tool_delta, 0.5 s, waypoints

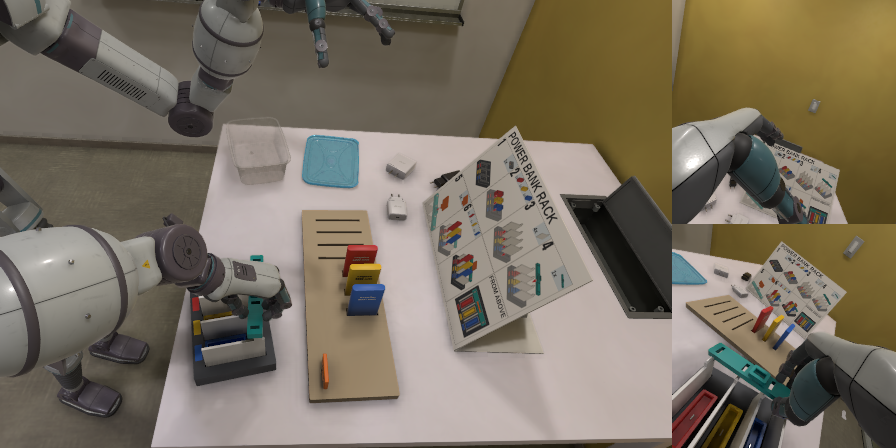R -81 726 426, 1 100 0, 97 -1 24, 23, tips 24 35 153, 34 79 155, 8 76 154. L 73 382 810, 52 53 -67, -85 22 -48, 119, tips 21 14 152, 30 -130 154, 6 -130 154. Base. Camera 876, 7 74 67, 100 -10 0

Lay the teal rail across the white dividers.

R500498505501500498486t497514496i499491498m500496498 L499499501500500500500 B500500500
